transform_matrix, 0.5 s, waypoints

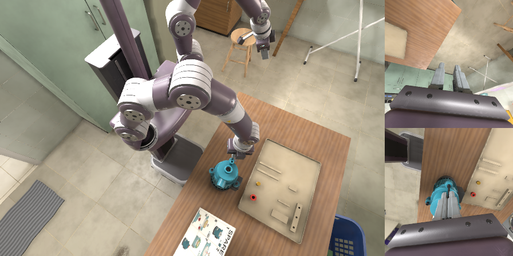R 417 -32 269, 0 0 -100, 89 45 0, 5. L 328 429 420, 32 30 -90, -38 91 16, 24. Base. Camera 395 -318 1004, -25 37 -89, 86 51 -3
right matrix: -0.447 0.894 0.002 0.417 0.894 0.447 0.002 -0.032 0.001 0.002 -1.000 0.269; gripper: 0.005
left matrix: -0.865 -0.384 0.323 0.328 -0.294 0.909 0.296 0.429 -0.408 0.161 -0.899 0.420; gripper: 0.024
base: 0.000 0.000 0.000

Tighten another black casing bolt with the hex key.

right matrix: 0.672 0.741 0.005 0.418 0.741 -0.672 0.004 -0.033 0.006 0.001 -1.000 0.268; gripper: 0.000
base: 0.000 0.000 0.001
